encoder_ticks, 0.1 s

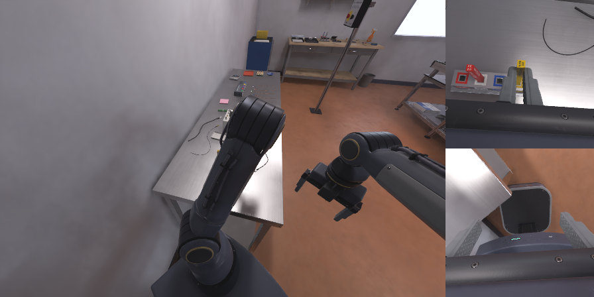R joints -40 27 5 88 -17 79 50, 376 27 1126, 0 0 -100, 0 -100 0, 110. L joints -31 36 -58 104 -37 66 125, 351 445 1021, -40 60 -69, 83 56 0, 9. Torso joints 540. Base. Camera 27 62 1557, 47 53 -71, 75 -66 0
1590,2361,2107,3052,1858,2952,2621,110,1698,2460,1391,3226,1628,2798,3472,9,540,0,0,2048

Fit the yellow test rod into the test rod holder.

1590,2361,2107,3052,1858,2952,2621,110,1704,2467,1395,3228,1631,2790,3474,0,540,0,0,2048
